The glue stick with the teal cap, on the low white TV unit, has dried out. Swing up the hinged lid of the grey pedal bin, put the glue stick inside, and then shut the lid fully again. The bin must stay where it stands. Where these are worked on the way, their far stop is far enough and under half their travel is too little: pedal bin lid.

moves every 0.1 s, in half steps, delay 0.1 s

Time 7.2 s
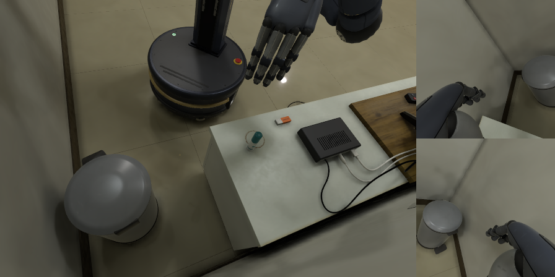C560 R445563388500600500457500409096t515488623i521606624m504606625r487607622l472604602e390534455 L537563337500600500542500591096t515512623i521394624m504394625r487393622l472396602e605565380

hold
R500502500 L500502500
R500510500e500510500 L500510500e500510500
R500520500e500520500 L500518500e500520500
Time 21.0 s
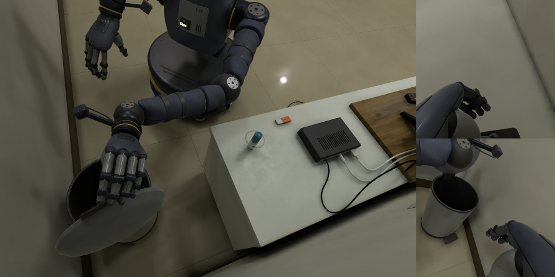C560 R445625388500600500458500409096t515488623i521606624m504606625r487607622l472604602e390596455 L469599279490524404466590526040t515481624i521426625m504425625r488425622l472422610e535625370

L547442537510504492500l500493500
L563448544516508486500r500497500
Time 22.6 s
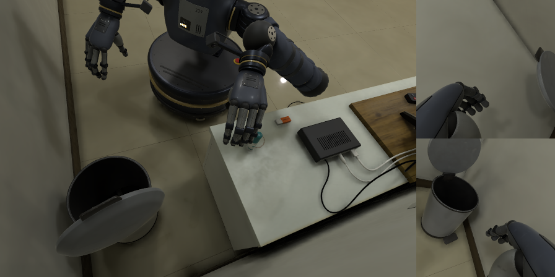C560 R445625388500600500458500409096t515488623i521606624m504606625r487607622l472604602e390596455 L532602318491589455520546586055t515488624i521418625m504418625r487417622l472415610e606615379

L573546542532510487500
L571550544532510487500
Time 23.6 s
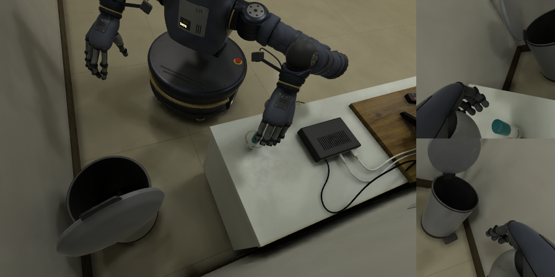C560 R445625388500600500458500409096t515488623i521606624m504606625r487607622l472604602e390596455 L560628336503600496536503593055t515488624i521418625m504418625r487417622l472415610e628615400

hold
hold
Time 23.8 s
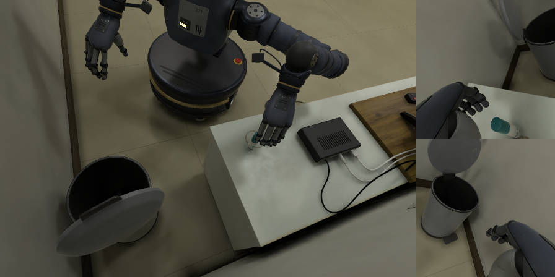C560 R445625388500600500458500409096t515488623i521606624m504606625r487607622l472604602e390596455 L560628336503600496536503593055t515488624i521418625m504418625r487417622l472415610e629615401

L498508498500502500500t500495500i500504500m500504500r500504500l500503500
L498518496t500494500i500505500m500505500r500505500l500504500
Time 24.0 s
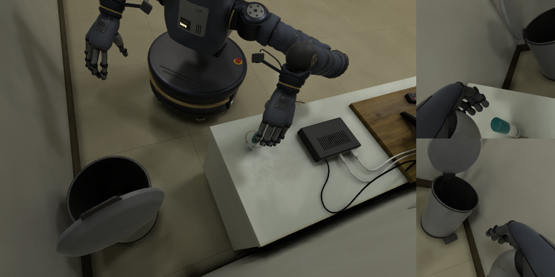C560 R445625388500600500458500409096t515488623i521606624m504606625r487607622l472604602e390596455 L560628336503600496536503593055t515488624i521418625m504418625r487417622l472415610e629615401

L500524496i500505500r500505500
L500526498t500496500i500505500m500505500r500505500l500503500
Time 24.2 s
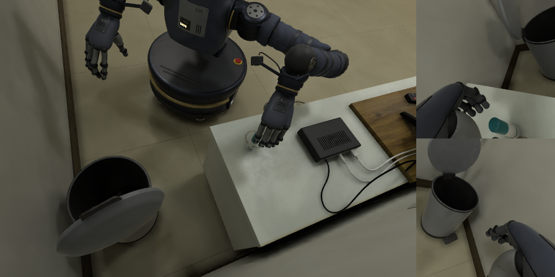C560 R445625388500600500458500409096t515488623i521606624m504606625r487607622l472604602e390596455 L560632336503600496537503593046t515483624i521422625m504422625r488422622l473419610e629615402

L500526500t500496500i500504500m500505500r500505500l500503500
L500524500i500504500m500505500r500505500l500503500
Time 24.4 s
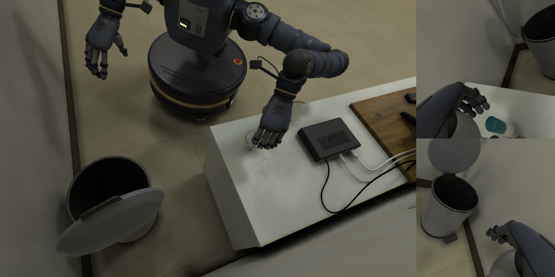C560 R445625388500600500458500409096t515488623i521606624m504606625r487607622l472604602e390596455 L560635336503600496537503593041t515482624i521425625m504425625r488424622l473421610e630615403

L500520500t500496500i500504500m500505500r500505500l500503500
L500516500t500496500i500504500m500505500r500505500l500503500
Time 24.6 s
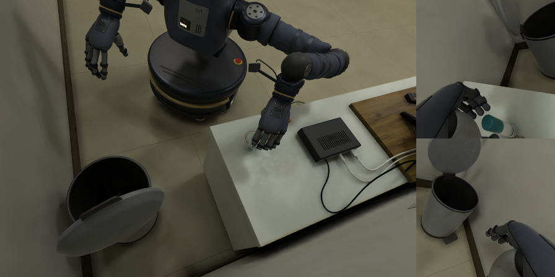C560 R445625388500600500458500409096t515488623i521606624m504606625r487607622l472604602e390596455 L560636336503600496537503593038t515480624i521427625m504427625r488427622l473422610e630615404

L500508500t500496500i500504500m500505500r500505500l500503500
Lt500496500i500504500m500505500r500506500l500504500
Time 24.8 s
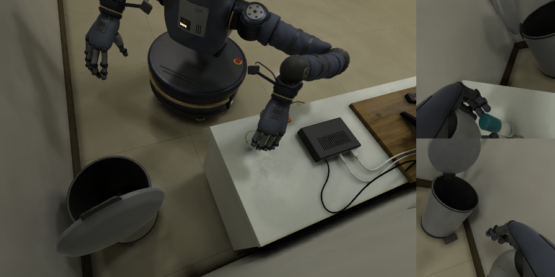C560 R445625388500600500458500409096t515488623i521606624m504606625r487607622l472604602e390596455 L560638336503600496536503593031t515477624i521430625m504431625r488431622l473424610e631615404

Lt500496500i500504500m500505500r500506500
Lt500496500i500504500m500505500r500506500l500504500
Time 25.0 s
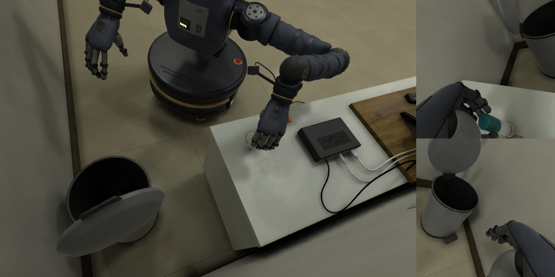C560 R445625388500600500458500409096t515488623i521606624m504606625r487607622l472604602e390596455 L560638336503600496536503593027t515475624i521432625m504434625r488434622l473427610e631615404

Lt500495500i500504500m500505500r500506500l500504500
Lt500495500i500504500m500505500r500506500l500504500
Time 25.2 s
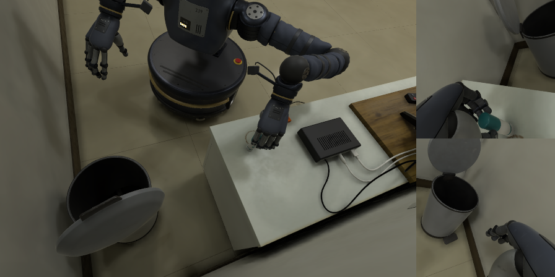C560 R445625388500600500458500409096t515488623i521606624m504606625r487607622l472604602e390596455 L560638336503600496536503593022t515473625i521435625m504437625r488438622l473429610e631615404

Lt500495500i500504500m500505500r500506500l500505500
Lt500501500i500499500m500505500r500506500l500505500
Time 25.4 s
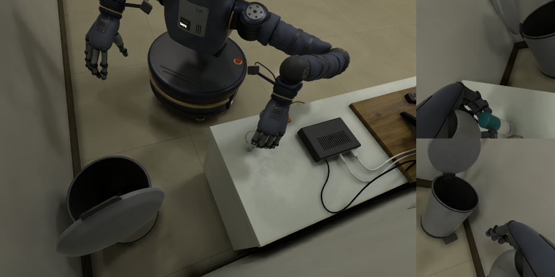C560 R445625388500600500458500409096t515488623i521606624m504606625r487607622l472604602e390596455 L560638336503600496536503593019t515472625i521436626m504440625r488441622l473431610e631615404

Lt500497499i500501500m500501500r500502500l500507500
Lt501491498i500504499m500501499l500508500
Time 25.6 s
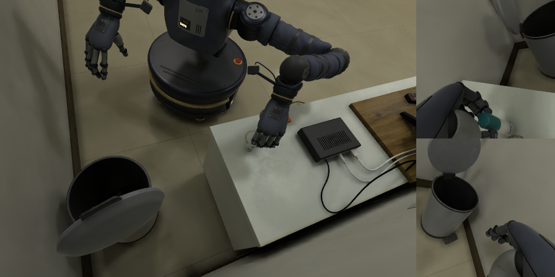C560 R445625388500600500458500409096t515488623i521606624m504606625r487607622l472604602e390596455 L560638336503600496536503593019t515473625i521435626m504441626r488444622l473434610e631615404

Lt501483495i500508498m500501498
L500498500t501486496i500507498m500503498
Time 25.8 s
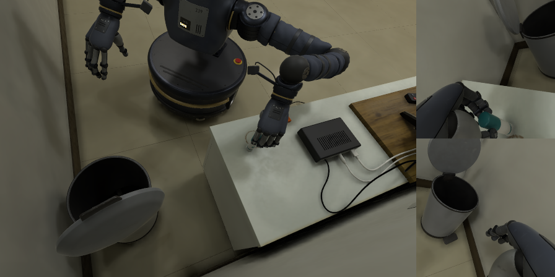C560 R445625388500600500458500409096t515488623i521606624m504606625r487607622l472604602e390596455 L560638336503600496536503593018t515471625i521435626m504440625r488444622l472439610e631615404

L500486500i499508498
L500472500i499509498m500505499l500501500
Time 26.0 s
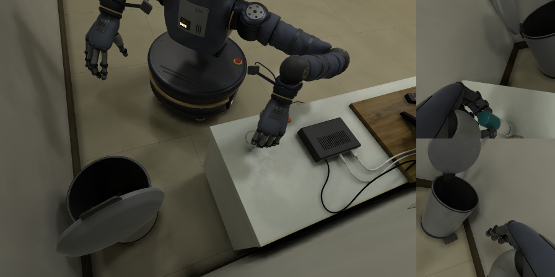C560 R445625388500600500458500409096t515488623i521606624m504606625r487607622l472604602e390596455 L560638336503600496536503593016t515469624i521435626m504440625r488444622l473441610e631615404

L500462500
L500458500t501488497i500510497
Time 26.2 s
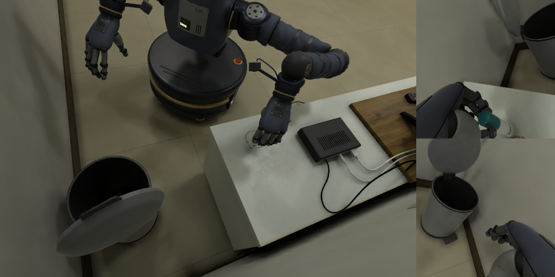C560 R445625388500600500458500409096t515488623i521606624m504606625r487607622l472604602e390596455 L560634336503600496536503593016t515469624i521435626m504440625r488444622l473441610e630615403

L500458500
L500464500t501487496
